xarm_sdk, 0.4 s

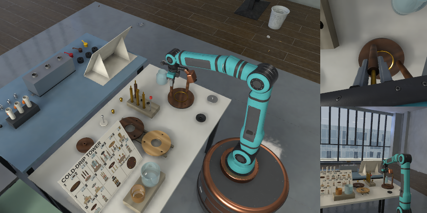R 679 -46 145, 0 0 -100, 22 -98 0, 21. Base. Camera 39 1045 1340, 37 -55 -75, -82 -58 2
arm.set_servo_cartesian([679.5, -45.8, 145.0, 180.0, 0.0, 12.7])
arm.set_gripper_position(161)
base.move(0.0, 0.0, 0.0)

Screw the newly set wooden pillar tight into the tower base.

arm.set_servo_cartesian([679.8, -46.0, 144.9, 180.0, 0.0, 39.1])
arm.set_gripper_position(277)
